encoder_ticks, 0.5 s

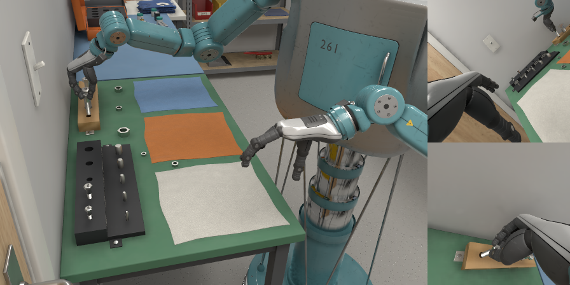R joints 7 41 23 94 11 -84 46, 401 -622 920, 0 0 -100, 43 -90 0, 9, tips 15 34 124, 21 56 125, 4 60 125. L joints 23 27 -47 131 12 -61 24, 407 10 982, 32 -27 -91, -69 59 -42, 96, tips 15 12 123, 21 -106 124, 4 -106 125. Torso joints 363. Base. Camera 971 323 1430, -66 -54 -53, -65 76 4
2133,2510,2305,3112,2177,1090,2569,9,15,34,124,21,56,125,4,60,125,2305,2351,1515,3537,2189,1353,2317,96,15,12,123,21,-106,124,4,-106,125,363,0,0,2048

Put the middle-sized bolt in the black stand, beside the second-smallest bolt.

2119,2517,2326,3163,2188,1044,2567,0,18,51,118,20,45,120,4,53,122,2305,2351,1515,3537,2189,1353,2317,96,15,12,123,21,-106,124,4,-106,125,363,0,0,2048
